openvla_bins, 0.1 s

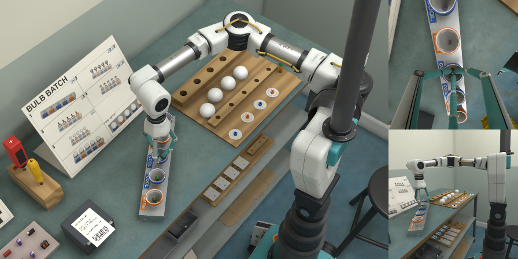R -114 87 1723, 0 61 79, 76 51 -40, 10, tips 0 -12 199, 9 6 199, -9 6 199. Base. Camera 1488, 0 -61 -79

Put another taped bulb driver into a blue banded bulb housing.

129 125 125 128 128 128 20 128 128 128 128 128 128 128 128 128 128 128 128
